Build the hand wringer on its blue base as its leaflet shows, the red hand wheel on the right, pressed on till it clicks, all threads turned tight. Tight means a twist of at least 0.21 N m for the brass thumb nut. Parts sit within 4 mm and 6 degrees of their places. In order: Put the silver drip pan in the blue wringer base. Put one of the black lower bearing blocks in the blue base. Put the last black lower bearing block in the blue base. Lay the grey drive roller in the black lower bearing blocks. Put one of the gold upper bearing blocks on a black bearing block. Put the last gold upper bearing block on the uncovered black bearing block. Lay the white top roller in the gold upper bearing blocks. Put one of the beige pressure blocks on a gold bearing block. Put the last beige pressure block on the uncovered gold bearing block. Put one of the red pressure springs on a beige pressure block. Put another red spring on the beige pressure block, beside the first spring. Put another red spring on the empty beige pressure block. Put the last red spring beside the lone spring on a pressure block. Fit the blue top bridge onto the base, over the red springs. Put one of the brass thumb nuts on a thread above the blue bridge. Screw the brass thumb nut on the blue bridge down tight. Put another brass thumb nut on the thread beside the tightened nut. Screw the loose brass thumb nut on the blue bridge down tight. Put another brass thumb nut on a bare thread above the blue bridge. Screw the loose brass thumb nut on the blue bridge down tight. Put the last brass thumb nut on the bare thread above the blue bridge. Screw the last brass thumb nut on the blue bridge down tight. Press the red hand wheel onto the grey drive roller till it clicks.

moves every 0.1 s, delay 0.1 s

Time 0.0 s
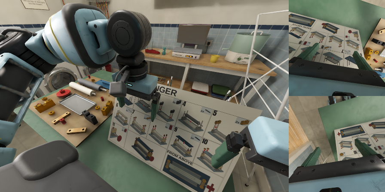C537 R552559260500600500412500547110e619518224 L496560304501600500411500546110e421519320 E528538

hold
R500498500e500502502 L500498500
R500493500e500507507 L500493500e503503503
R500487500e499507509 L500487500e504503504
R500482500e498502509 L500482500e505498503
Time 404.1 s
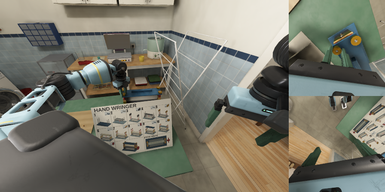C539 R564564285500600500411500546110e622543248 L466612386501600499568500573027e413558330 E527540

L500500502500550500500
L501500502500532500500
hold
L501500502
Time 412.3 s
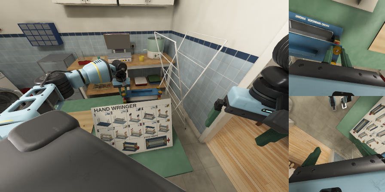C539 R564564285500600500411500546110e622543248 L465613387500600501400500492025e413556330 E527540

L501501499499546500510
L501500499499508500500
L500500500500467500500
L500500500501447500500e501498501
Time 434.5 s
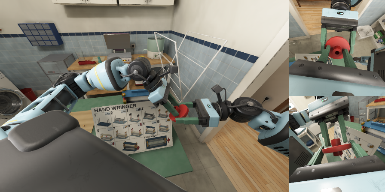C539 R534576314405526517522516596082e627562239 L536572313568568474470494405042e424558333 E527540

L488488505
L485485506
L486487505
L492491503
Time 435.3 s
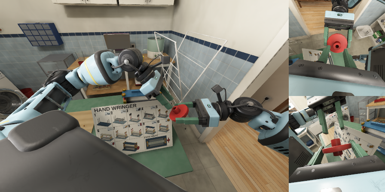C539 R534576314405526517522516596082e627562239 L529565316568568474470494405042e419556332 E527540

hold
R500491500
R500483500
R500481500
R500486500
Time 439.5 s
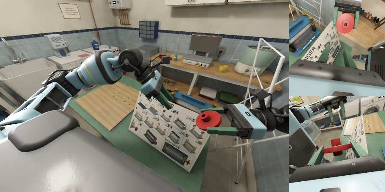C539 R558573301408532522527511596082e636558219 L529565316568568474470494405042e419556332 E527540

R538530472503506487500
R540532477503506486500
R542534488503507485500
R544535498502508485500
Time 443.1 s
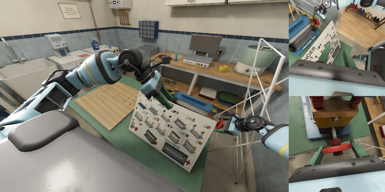C539 R626642344480581555560466572082e622571243 L529565316568568474470494405042e419556332 E527540

hold
R499500501
hold
hold
R497500502
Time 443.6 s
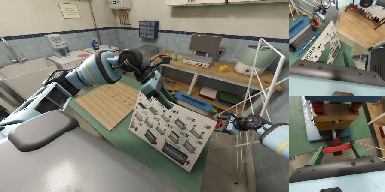C539 R625642345480581555560466572082e621571244 L529565316568568474470494405042e419556332 E527540

R492500507
R488500510
R488500510
R488500510
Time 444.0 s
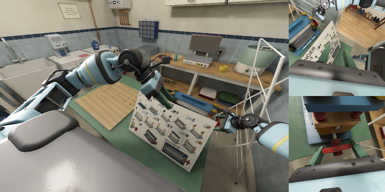C539 R623643347480581555560466572082e619571246 L529565316568568474470494405042e419556332 E527540

R487499510
R487499511501500501500
R486499511
R486500512
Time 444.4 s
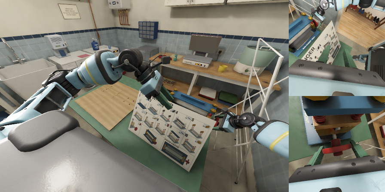C539 R622643348482582554560466573082e618571248 L529565316568568474470495405042e419556333 E527540

R485500513
hold
R484500513
hold
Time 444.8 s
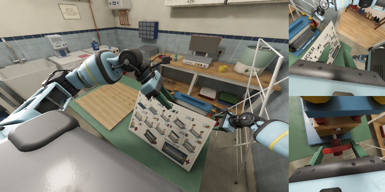C539 R622643349482582554560466573082e618571249 L529565316568568474470495405042e418556333 E527540

hold
R487500511
R492500507
R496500504
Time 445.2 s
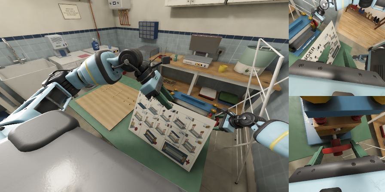C539 R622643348482582554560466573082e618571248 L529565316568568474470495405042e418556333 E527540

R498500502
R500500501
R502500499
R504500497
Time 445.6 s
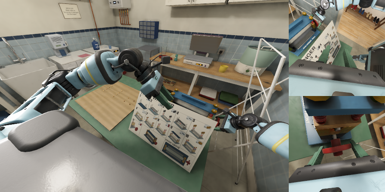C539 R623642347480582555560466573082e620571246 L529565316568568474470494405042e419556332 E527540

R506500496
R506500496
R504500497
hold
hold
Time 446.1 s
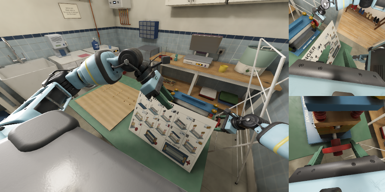C539 R623642346480581555560466573082e620572245 L529565316568568474470494405042e419556332 E527540

R503500498
R502500499
R501500499
R501500500
hold
R501500500500501500516
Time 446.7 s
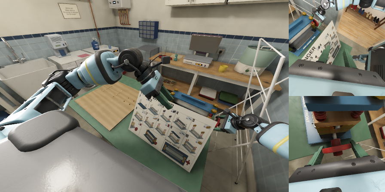C539 R623642347480581555560466573082e620572245 L529565316568568474470494405042e419556332 E527540

hold
hold
hold
R500499499
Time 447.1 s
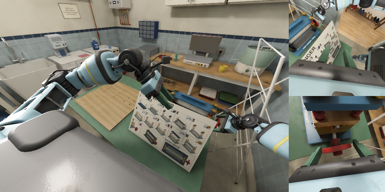C539 R623642347480581555560466572098e620572245 L529565316568568474470494405042e419556332 E527540

R505494495
R511487490
R516480481
R518477472
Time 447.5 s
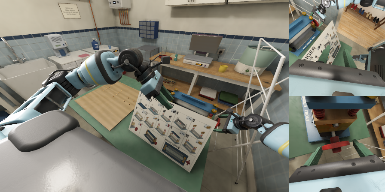C539 R626640345480581555560466572098e623570243 L529565316568568474469494405042e419556332 E527540

R519477464
R517478460
R515480462
R513483466
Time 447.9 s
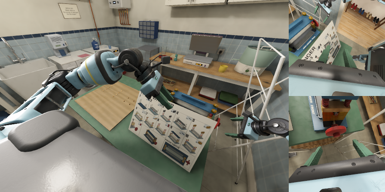C539 R634629329481581555560465572098e635561223 L529565316568568474469494405042e419556332 E527540

R510487475
R507491484
R503496493
hold
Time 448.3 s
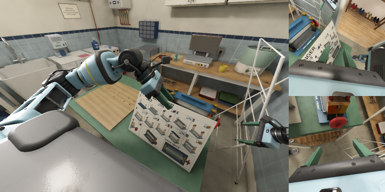C539 R638624319481581555560465572098e637559215 L529565316568568474469494405042e419556332 E527540

hold
hold
hold
hold
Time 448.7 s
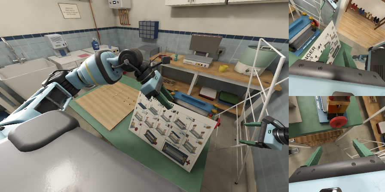C539 R638624319480581555560465572098e637559215 L529565316568568474470494405042e419556332 E527540

hold
hold
hold
hold
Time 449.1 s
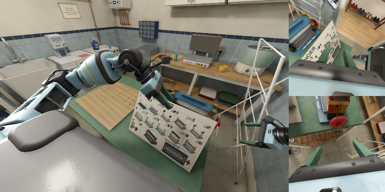C539 R638624319480581555560466572098e637559215 L529565316568568474470494405042e419556332 E527540

done
